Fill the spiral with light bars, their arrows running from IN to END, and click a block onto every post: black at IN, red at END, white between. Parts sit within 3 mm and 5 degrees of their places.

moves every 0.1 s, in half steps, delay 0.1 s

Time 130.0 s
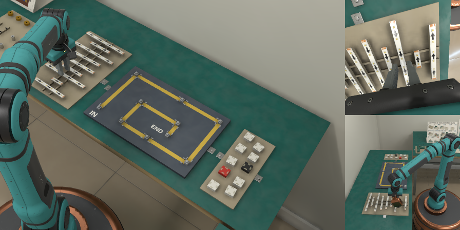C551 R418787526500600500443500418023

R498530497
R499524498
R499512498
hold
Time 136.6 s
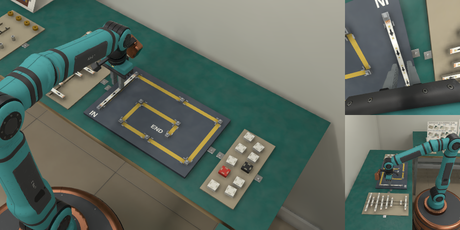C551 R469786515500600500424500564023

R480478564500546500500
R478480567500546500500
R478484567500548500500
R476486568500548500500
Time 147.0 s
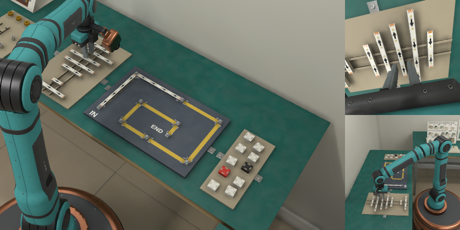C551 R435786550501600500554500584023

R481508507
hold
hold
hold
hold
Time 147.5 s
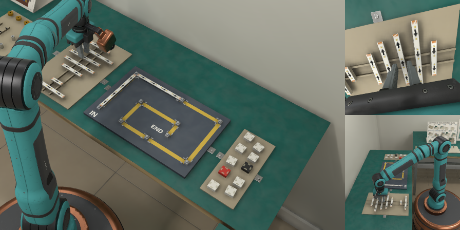C551 R432787551500600500554500584023

hold
hold
R501498497
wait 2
R502512499
R503526498
R503530498
R501524497500498500500
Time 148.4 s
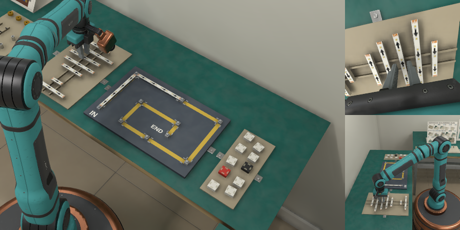C551 R433789551500600500554500584023

R499514498
hold
hold
R501498497500500500477
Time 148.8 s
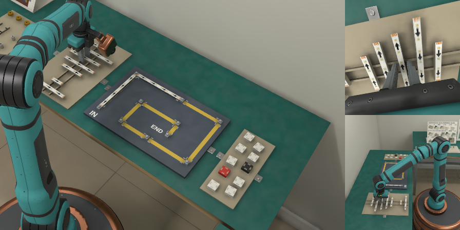C551 R433793551500600500553500585023

hold
hold
hold
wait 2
R500478500
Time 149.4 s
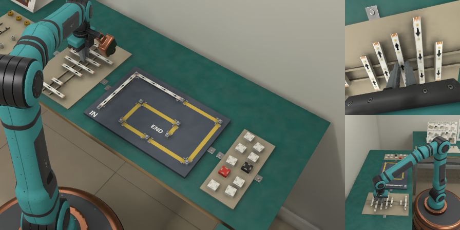C551 R433793551500600500553500585013

R502460499
R509456495500490500500
R518466487500478500500
R534478479500466500500
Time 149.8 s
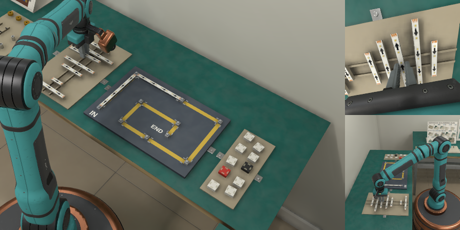C551 R434787551500600500549500587013

R549480473500458500500
R562482467500454500500
R565486465500452500500
R565488465502452499500
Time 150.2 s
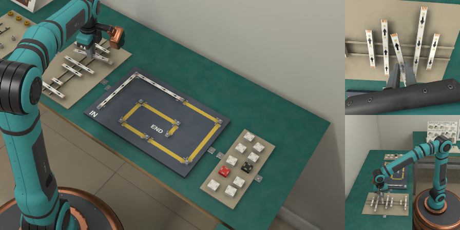C551 R443784546499600500524500597013

R564490463501452497500
R564488463501452497500
R565490465499452498500
R565490465500450500500
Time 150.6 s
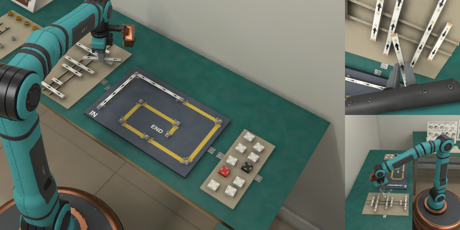C551 R454783540500600500495500600013

R565492465500450500500
R564492463500452500500
R563492464500452500500
R564494466500452500500
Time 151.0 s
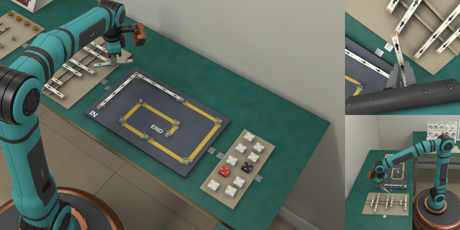C551 R464782535499600500470500595013

R565494465501452497500
R565494465501452497500
R563494464501452497500
R564496466500452500500
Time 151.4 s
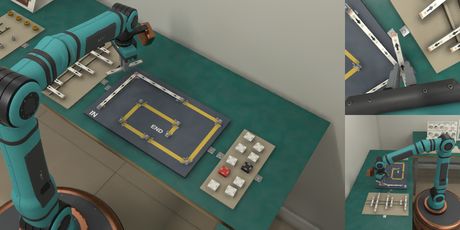C551 R475781529500600500444500583013

R564498466500452500500
R565498465500450500500
R564496463500450500500
R564496463499452498500
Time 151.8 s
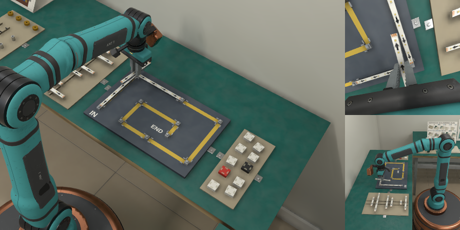C551 R488781523499600500420499559013

R564498466499452498500
R564498466499452498500
R564500466500452500500
R563498464500452500500
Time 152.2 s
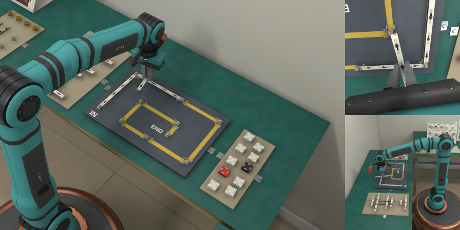C551 R499781517500600500406500534013

R563500464500452500500
R564500466499450498500
R564502466499450498500
R564502466499452498500
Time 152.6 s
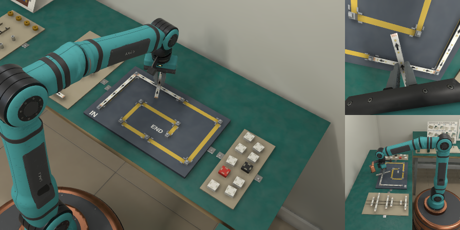C551 R509781512500600500400500509013

R563502464500452500500
R563502464500452500500
R563502464500452500500
R564504466500452500500
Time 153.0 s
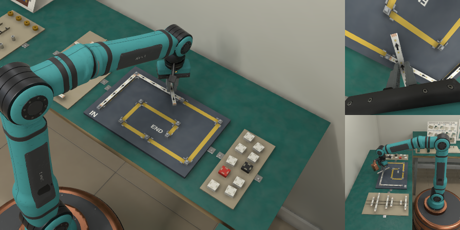C551 R520782506499600500402500480013

R564504466499452498500
R564506466499452498500
R563506464499452498500
R563508464500452500500
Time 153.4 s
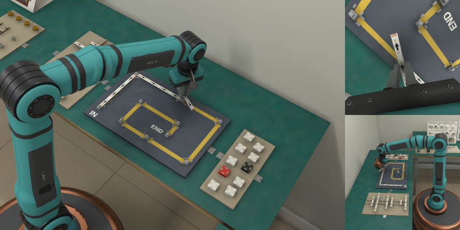C551 R532784499500600500414500449013

R561508465500450500500
R557512467500450500500
R552512470499452498500
R539512476499460498500
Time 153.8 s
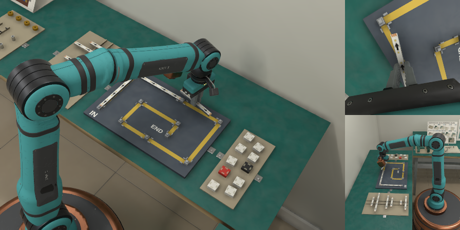C551 R543786494499600500433500426013

R527510483499470498500
R514506492500482500500
hold
hold
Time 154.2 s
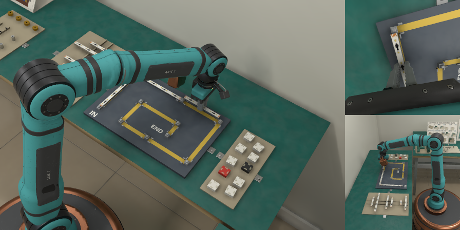C551 R547788492500600500444500417013

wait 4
R496496500
hold
hold
hold
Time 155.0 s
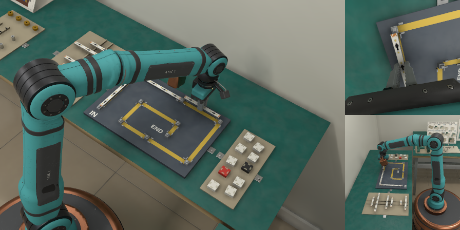C551 R546788492500600500444500417013

hold
R498506497
R498516497
R496522498
R497522499
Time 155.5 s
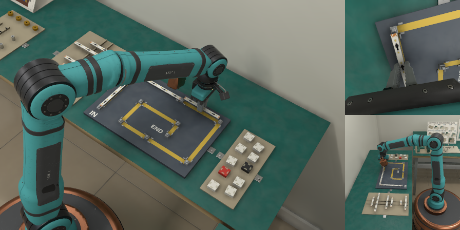C551 R546790492500600500444500417013

R497516499
R499512498
R499506498
R497502499
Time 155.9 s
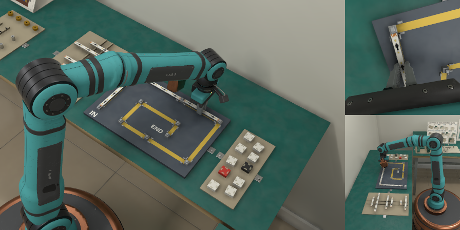C551 R546793492499600500444500417013

hold
hold
hold
R497498499500500500510
hold
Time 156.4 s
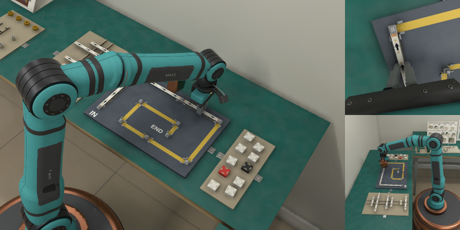C551 R546793492500600500444500417013

hold
hold
R499494498
R499478498
R496460500
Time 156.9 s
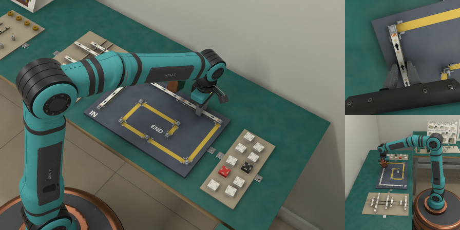C551 R546793492500600500444500417023

R482454509
R463460520
R433470541
R408474556
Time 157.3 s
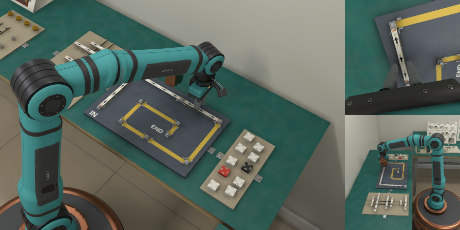C551 R543786494500600500444500417023

R389476568
R382478572
R380482573
R380486573
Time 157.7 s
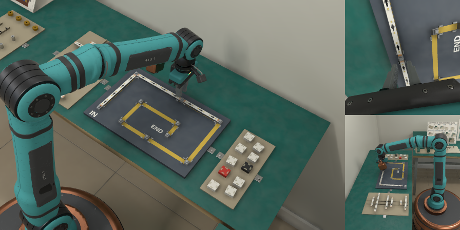C551 R522783507500600499443500417023

R379488574
R379490574
R379492574
R379494574
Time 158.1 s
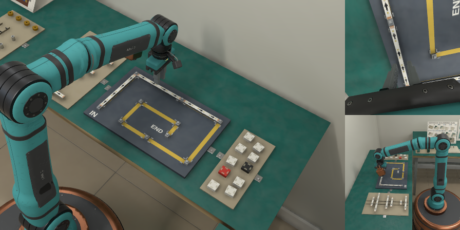C551 R502781520500600499443500418023

R379498574
R379500574
R379500574
R380502576
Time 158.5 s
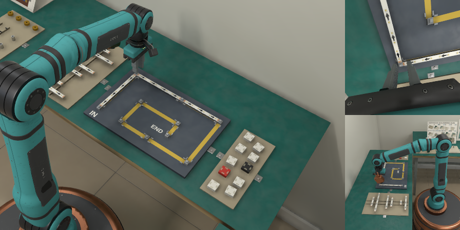C551 R482781533500600499443500418023

R382504575
R382508575
R380510573
R380512573
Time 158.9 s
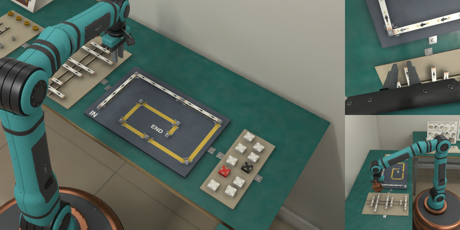C551 R461783546501600499443500418023

R386514570
R396516564
R420518549
R445514533
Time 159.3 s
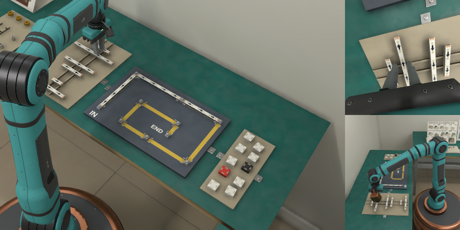C551 R443785557501600499444500417023

R471510518
hold
hold
hold
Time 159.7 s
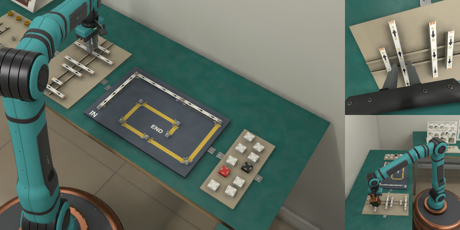C551 R440787559500600500444500417023

hold
hold
R503496498
hold
R503498498
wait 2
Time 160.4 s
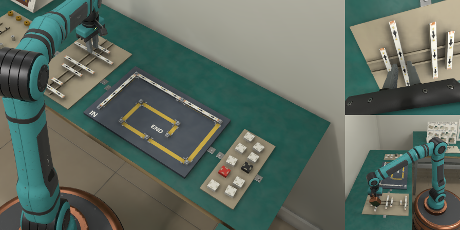C551 R440787559500600500444500417023

R501512497
R499524498
R499530498
R500524500
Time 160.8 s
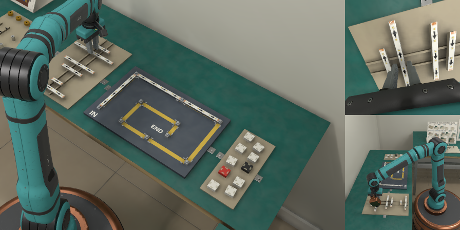C551 R440790559500600500444500417023

R501514497
hold
hold
R501498497500500500477
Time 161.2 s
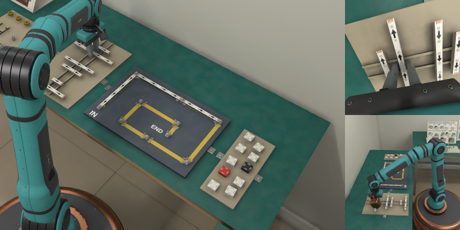C551 R440793559500600500444500417023

hold
hold
R500498500
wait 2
R501478497
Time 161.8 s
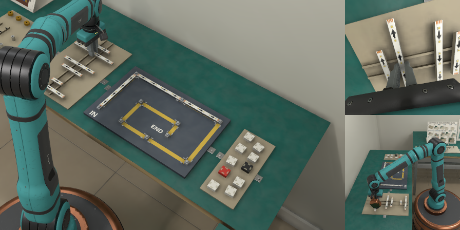C551 R440793559500600499444499417013

R502460496
R512454486502508499500
R529464471500518500500
R555472448500528500500
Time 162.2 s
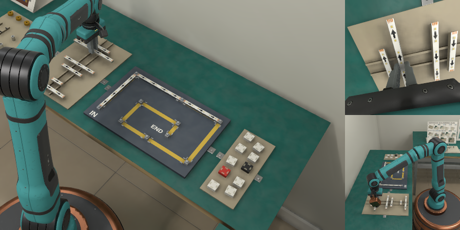C551 R441787558500600500442500419013

R579476426500534500500
R593480410500538500500
R599482405500540500500
R600486404499540498500
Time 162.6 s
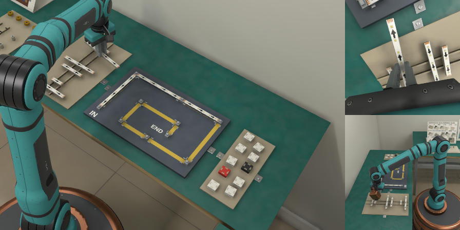C551 R452784548499600500429500430013

R600488404499540498500
R600488404499540498500
R600490404499540498500
R602492403499540498500
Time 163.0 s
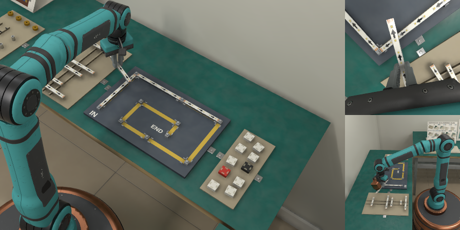C551 R471782530499600500412499452013

R602494403499540498500
R602494403499540498500
R600496404499540498500
R600498404499540498500
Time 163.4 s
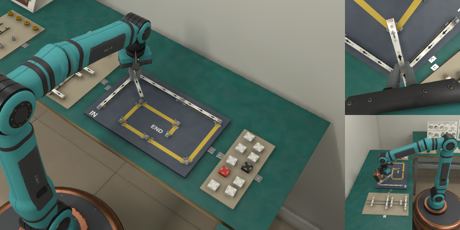C551 R489781513499600500404499474013

R600498404499538498500
R600500404498538497500
R600502404498540497500
R600504404498540497500
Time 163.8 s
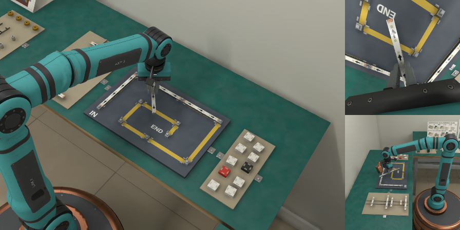C551 R506781497499600500400499497013

R600504404499540498500
R602506403499540498500
R602508403499540498500
R602510403499540498500
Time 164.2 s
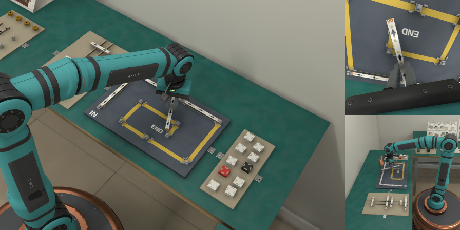C551 R523782481499600501402499521013

R599512405499540498500
R595514409497538499500
R585516417497538499500
R566518436497532499500
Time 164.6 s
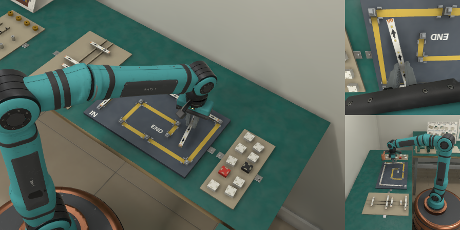C551 R538785467499600501409499541013

R546516456499526498500
R523510477
hold
R501498497499502498500
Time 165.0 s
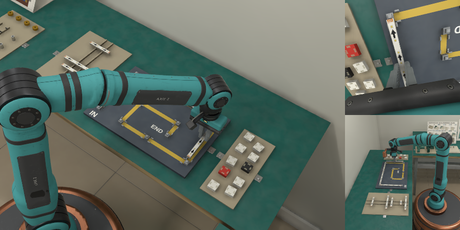C551 R548788458499600500417499556013

hold
hold
R500506500
R498514501
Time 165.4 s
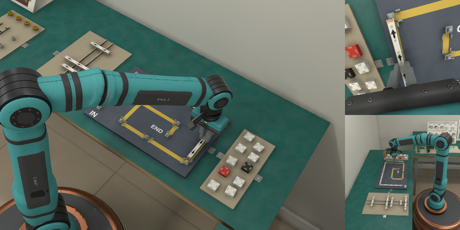C551 R548788457500600500417500556013

R498522501
R497520499
R499516498
R499512498
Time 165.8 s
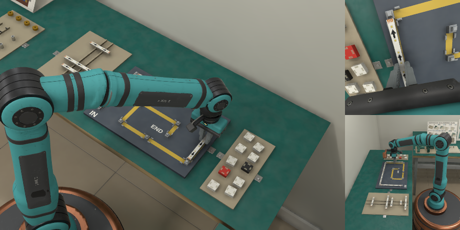C551 R548791458500600500417500556013

R499510498
hold
hold
hold
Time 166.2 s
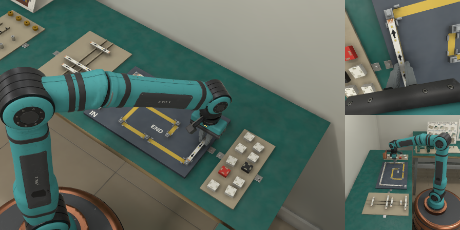C551 R548793458499600500417500556013

hold
R497496499500500500500
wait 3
R499498498500500500510
hold
hold
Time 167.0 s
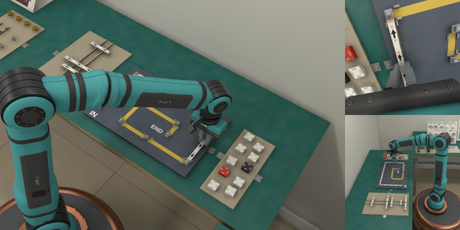C551 R548793458499600499417500556018

hold
R497490499
R497474499501500497500
R492460502501502497500
R480458513502510499500
